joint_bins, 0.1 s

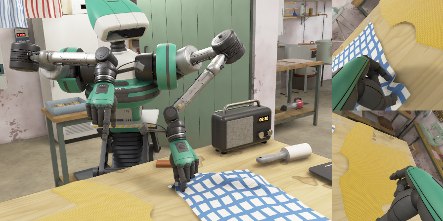R joints 113 15 -96 91 -109 80 -101, 527 59 1094, 0 0 -100, 100 0 0, 72, tips 15 -12 123, 15 106 124, 6 44 74, -10 40 66, -21 39 60. L joints -52 131 30 119 48 -54 109, 482 258 895, -1 -1 -100, -92 -39 1, 16, tips 15 -26 124, 16 -70 125, 6 -44 68, -10 -41 61, -21 -40 55. Torso joints 285. Camera 1465 299 1396, -96 -7 -25, -7 100 -4

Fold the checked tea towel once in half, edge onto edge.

128 128 128 128 128 128 128 191 128 128 128 128 128 128 128 128 128 128 128 128 128 128 128 136 139 118 128 131 134 137 45 128 129 128 128 127 129 128 128 128 128 128 128 128 128 129 127
